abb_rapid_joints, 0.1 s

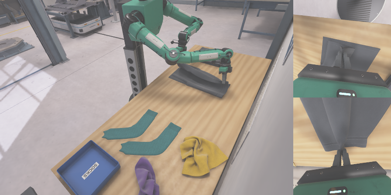R joints 61 9 -57 50 33 -89 43, 786 -165 878, 18 -25 -95, 20 96 -21, 7. L joints 58 25 -86 120 62 -80 81, 381 -28 908, -5 -27 -96, 20 94 -28, 5. Torso joints 716. Base. Camera 822 -1256 1646, -42 61 -67, 87 49 -10
T_ROB_R: MoveAbsJ [61.0,9.2,-57.4,49.7,33.4,-88.8,43.0], vmax, fine, tool0;
T_ROB_R: g_MoveTo 6.9;
T_ROB_L: MoveAbsJ [58.2,24.7,-86.0,120.1,61.9,-79.8,80.9], vmax, fine, tool0;
T_ROB_L: g_MoveTo 5.2;
Set_torso [716.0];
Set_base [0.0,0.0,0.0];

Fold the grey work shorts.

T_ROB_R: MoveAbsJ [60.7,7.9,-59.8,49.0,30.5,-88.0,43.3], vmax, fine, tool0;
T_ROB_R: g_MoveTo 7.4;
T_ROB_L: MoveAbsJ [54.9,28.8,-85.2,120.6,60.2,-73.9,78.4], vmax, fine, tool0;
T_ROB_L: g_MoveTo 4.2;
